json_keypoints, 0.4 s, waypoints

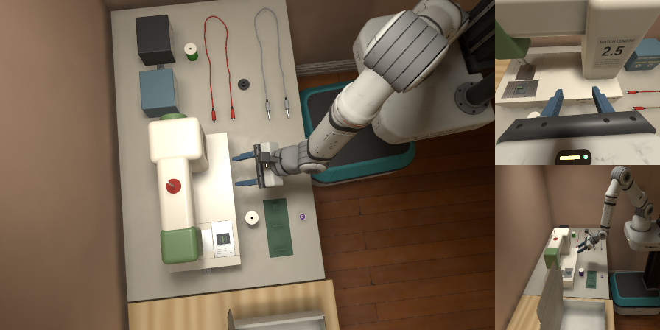R 563 216 915, 78 -10 -62, -8 -100 6, 56. Camera 577 390 1968, -4 -17 -98, -98 19 0
{"arm": {"points": [469.8, 227.7, 988.6, 566.4, 254.3, 912.3, 560.6, 178.2, 916.7]}}

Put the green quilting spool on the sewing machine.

{"arm": {"points": [472.9, 98.5, 984.6, 574.8, 101.9, 910.7, 550.8, 29.5, 913.8]}}
